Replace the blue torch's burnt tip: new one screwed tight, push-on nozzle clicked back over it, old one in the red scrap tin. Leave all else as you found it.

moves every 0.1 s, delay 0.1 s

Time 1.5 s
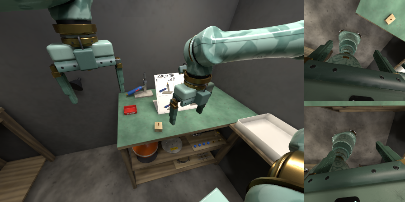C536 R530568316501600500590499544110e601507304 L463542311499600500590501544110e414501260 E474537

hold
R500497499 L500496499e502493497
R500489499e501495501 L501489499e503484494
R501480499e502490502 L501480498e504478494
R501475499e502485501 L501474498e504475495
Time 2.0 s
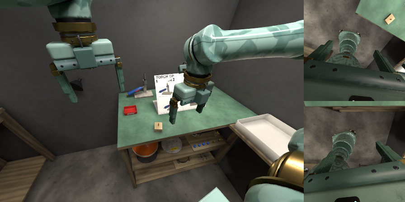C536 R530567316501600500590499544110e601509305 L462541311499600500590501544110e414500259 E474537

R500473499e501482501 L500473499e504478497
R500475499e500483501 L499476500e503479498
R500481500e500485502 L499481501e503478497
R500489501e500492503 L500489501e502484498
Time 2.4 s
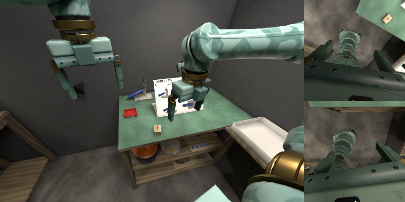C536 R529567319501600500590499544110e600512308 L461541314499600500590501544110e415500260 E474537

R500497500e500500503
L500500500
hold
hold
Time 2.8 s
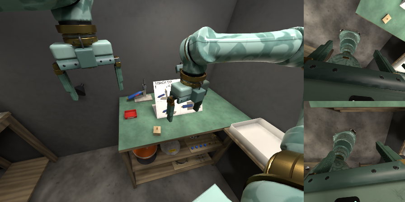C536 R528568319501600500590499544110e600513309 L461542315499600500590501544110e415499260 E474537

hold
B500501499
B500503495
B501507490
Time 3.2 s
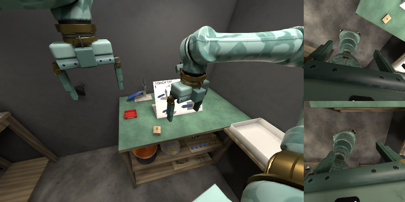C536 R528568319501600500590499544110e599513310 L461542315499600500590501544110e415499260 E474537

B501511484
B501514478
R499499499 B502518472
B502522467
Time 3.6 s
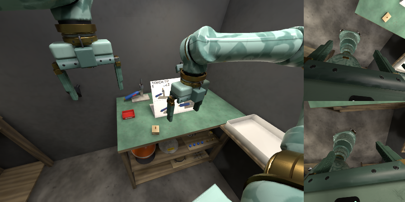C536 R528568319501600500590499544110e599513310 L461542315499600500590501544110e415499260 E474537

B503525462
B503528457
B504532452
B504535447
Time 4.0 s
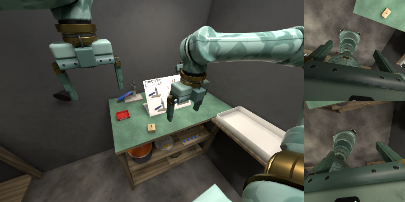C536 R528568319501600500590499544110e599513312 L461542315499600500590501544110e416499259 E474537

B505538442
B505541438
B506543435
B506546430
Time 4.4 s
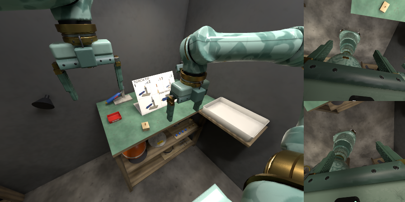C536 R528568319501600500590499544110e599513313 L461542315499600500590501544110e416499259 E474537

B507549426
B507550424
B507551422
B508553419
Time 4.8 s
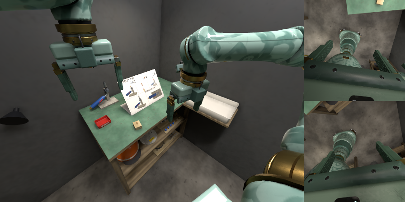C536 R528568319501600500590499544110e600513310 L461542315499600500590501544110e415499260 E474537

B508555417
B508556416
B509558412
B509558411
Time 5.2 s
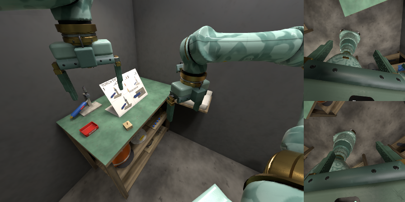C536 R528568319501600500590499544110e599513310 L461542315499600500590501544110e415499261 E474537

B509558411
B509559411
B509559411
B509558412
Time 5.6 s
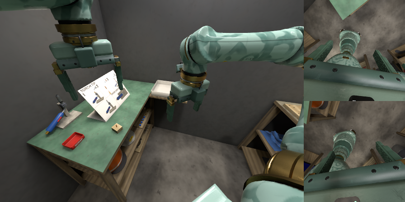C536 R528568319501600500590499544110e599513314 L461542315499600500590501544110e416499259 E474537

B509558412
B509557412
B509556414
B508554418
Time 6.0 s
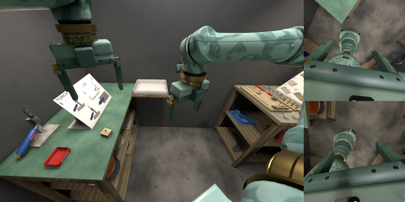C536 R528568319501600500590499544110e600513314 L461542315499600500590501544110e416499259 E474537

B508554419
B508552422
B507551423
B506548427
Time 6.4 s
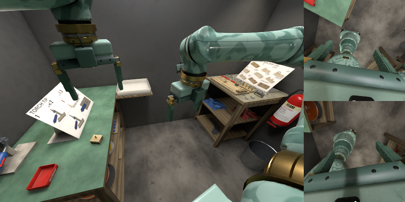C536 R528568319501600500590499544110e600513310 L461542315499600500590501544110e415499260 E474537

B506545431
B506542435
B506540439
B505537444
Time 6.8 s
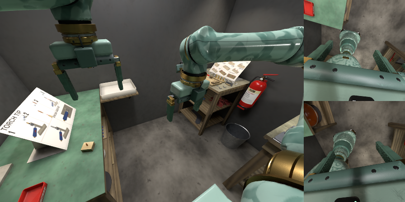C536 R528568319501600500590499544110e600513310 L461542315499600500590501544110e415499260 E474537

B504535448
B503531453
B503528457
B503525463
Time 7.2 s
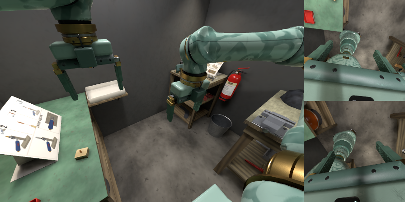C536 R528568319501600500590499544110e600513310 L461542315499600500590501544110e415499261 E474537

B502521468
B502518473
B502514480
B501510485
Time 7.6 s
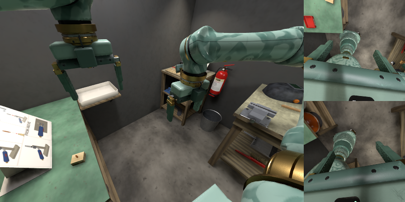C536 R528568319501600500590499544110e600513310 L461542315499600500590501544110e415499261 E474537

B500506491
hold
hold
hold
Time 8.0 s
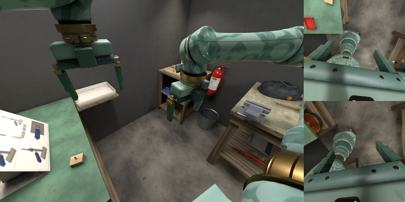C536 R528568319501600500590499544110e600513310 L461542315499600500590501544110e415499260 E474537

hold
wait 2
E507500
E526498
E556496
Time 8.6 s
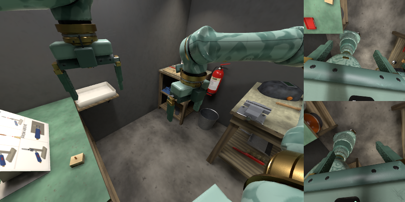C536 R530568319501600500591499542110e601513308 L462542315499600500590501543110e415499261 E474537

E589494
E619492
E641490
E653489
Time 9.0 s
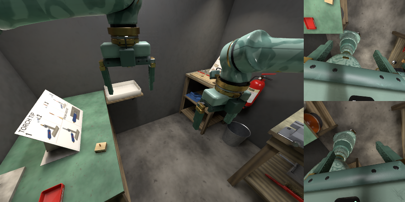C535 R561569301501600500600499506110e623514265 L497542322499600500600501507110e433500289 E496535

E653489
E644490
E624492
E596494
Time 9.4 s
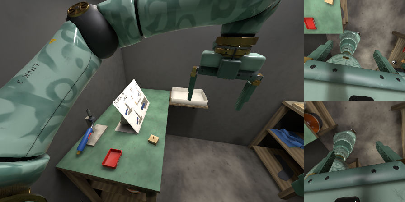C532 R591569256500600499588499452110e624515192 L548543308499600501588501452110e477501314 E528533

E560496
hold
hold
hold
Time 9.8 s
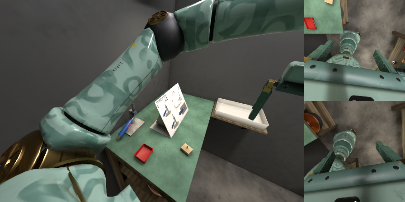C531 R595570224500600499567499426110e606515153 L571544287499600501568501426110e506501316 E547531

hold
hold
hold
L494502506500497500500
L488505514500495500500
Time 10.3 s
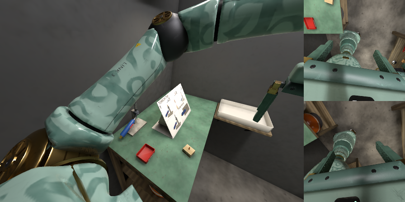C531 R595570223500600499566499425110e605515152 L572544287499600501567501426110e507501316 E548531

L480509524500491500500
L473512531500488500500
L469514536500486500500
L467515538500486500490
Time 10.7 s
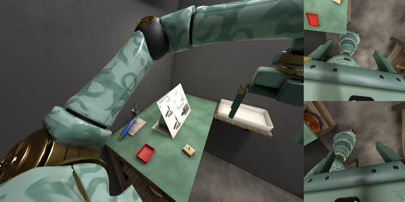C531 R595570223500600499566499425110e605515151 L563548297500600501577501436110e499502324 E548531

L467516539500485500500
L467516539500485500489
L467515539500485501500e462514522
L466516540500485501489
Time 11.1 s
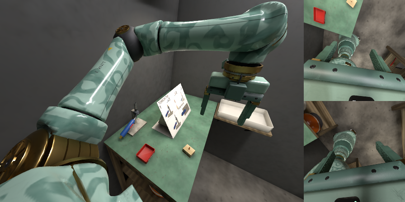C531 R595570223500600499566499425110e605515151 L549555314500600501589500454089e483505336 E548531

L467516539500485500500
L467516539500484500488
L467516539500485501500
L467516539500485501489
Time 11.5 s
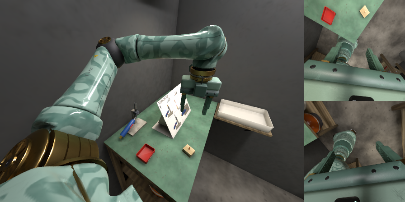C531 R595570223500600499566499425110e605515151 L536562331500600500597500475066e466512343 E548531

L467516539500485500500
L467515539500485500490
L467515539500485500500
L467514540501485500500
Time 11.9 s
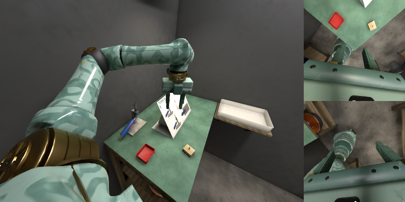C531 R595570223500600499566499425110e605515151 L520570349500600500600500500045e447521346 E548531

L467514540501485501500
L467513540500485501500
L467512540500484500500
L466511540501485500500
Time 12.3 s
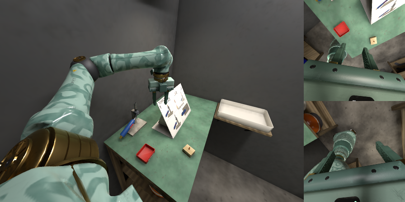C531 R595570223500600499566499425110e605515152 L508575364500600500598500519045e439526346 E548531

L466510540501485500500
L466509541500485500500
L466509541500485500500
L467508541501485500500
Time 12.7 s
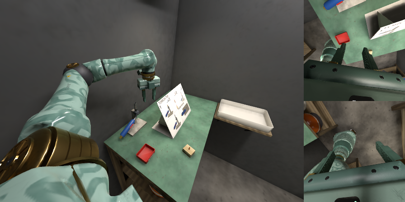C531 R595570223500600499566499425110e605515152 L493579381500600499591500540045e432531345 E548531

L467508542501485500500
L467508541501485500500
L467510541501485500500
L468512540501486500500
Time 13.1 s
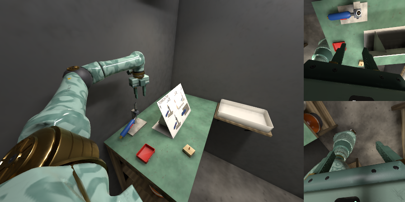C531 R595570223500600499566499425110e605515152 L477584401500600499579500562045e431535345 E548531

L473518534501488500500
L480523526501491500500
L490522515501495501500
L497518506
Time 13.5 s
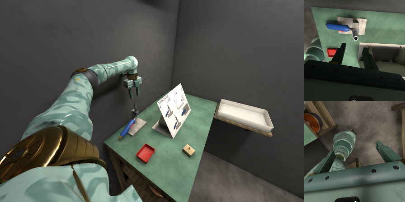C531 R595570223500600499566499425110e605515151 L468592411500600499570501572045e435536346 E548531

L501510501501500500500
hold
hold
hold
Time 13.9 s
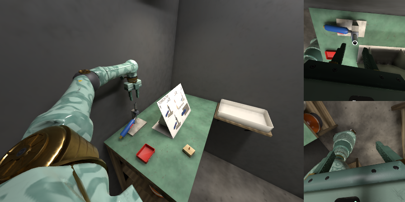C531 R595570223500600499566499425110e605515152 L468596412500600500569500572045e436538347 E548531

hold
hold
L501499500
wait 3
L499507499
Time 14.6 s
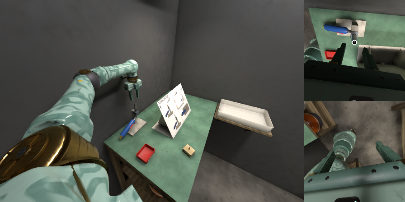C531 R595570223500600499566499425110e605515152 L468595412500600500570500572045e436538347 E548531

L499516500
L499525501500500501500
L499529501
L499529500
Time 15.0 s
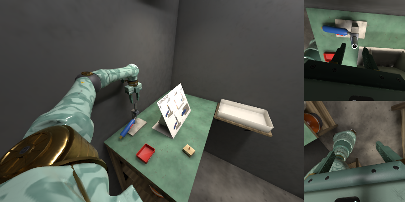C531 R595570223500600499566499425110e605515152 L468603412499600500570501572045e436540347 E548531

L499526500e503505501
L499520500
L499514500
L500507499
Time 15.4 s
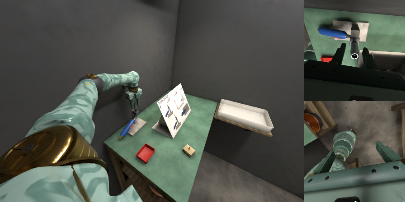C531 R595570223500600499566499425110e605515152 L468614412499600500570501572045e438543348 E548531

hold
hold
L500499500500500500460
L500500500500500500460
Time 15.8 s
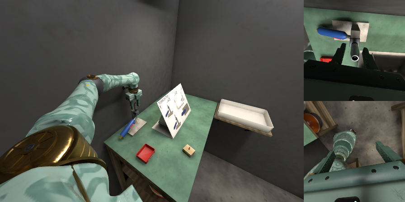C531 R595570223500600499566499425110e605515152 L468615412499600500570501572026e438543348 E548531

L500500500500500500474
L499500499
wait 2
L499495499
L499491499
L499485499
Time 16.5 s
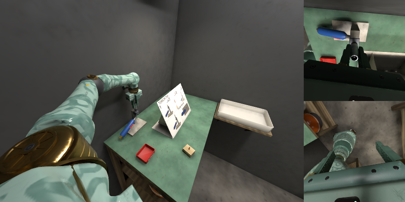C531 R595570223500600499566499425110e605515151 L468614412499600500570501572020e438543348 E548531

L500479499
L500471499
L500470499
L500473500
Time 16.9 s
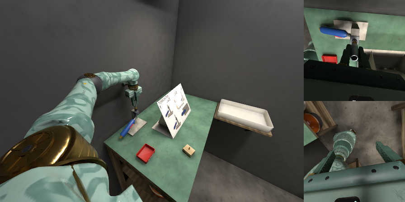C531 R595570223500600499566499425110e605515152 L468607412499600500570501572020e437541348 E548531

L500479500
L501488500
hold
L500499500
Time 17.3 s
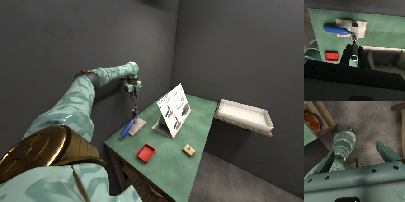C531 R595570223500600499566499425110e605515152 L468598412499600500570501572020e436538347 E548531

hold
L500498499
L500491498
L502485496500503500500
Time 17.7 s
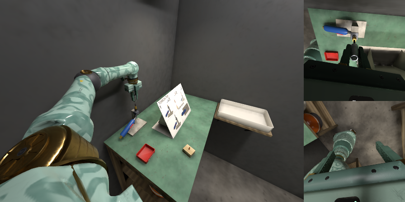C531 R595570223500600499566499425110e605515151 L468597412499600500570501572020e436538347 E548531

L510488490500509500500
L519498483500516500500
L526511475500522500500
L530521470499526500500
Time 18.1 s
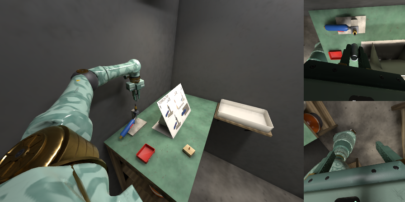C531 R595570223500600499566499425110e605515152 L475596406499600500583501556020e434538346 E548531

L533526468499529500500
L533527468499529499500e503504502
L534528468500530499500e506503503
L534527468500530499500
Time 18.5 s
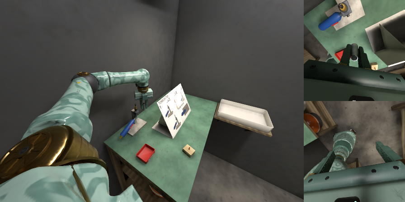C531 R595570223500600499566499425110e605515152 L487606394499600500598501522020e434540347 E548531

L533528468500530500500
L533528469500530499500
L534530469500530499500
L534530470500530499500
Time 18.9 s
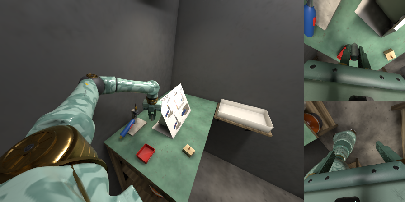C531 R595570223500600499566499425110e605515152 L503620379499600500596501472020e441544349 E548531

L534530471500531500500
L534530471500531500500
L533531472500530499500
L532532474500529499500e530514501
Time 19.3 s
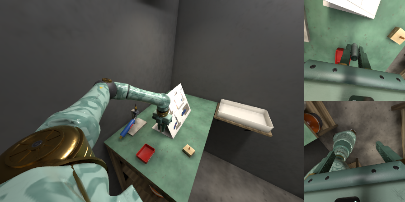C531 R595570223500600499566499425110e605515152 L516631368499600500578501437020e450548350 E548531

L526533480500524499500e529515500
L519533486501517499500
L510529493501509499500
L503521498
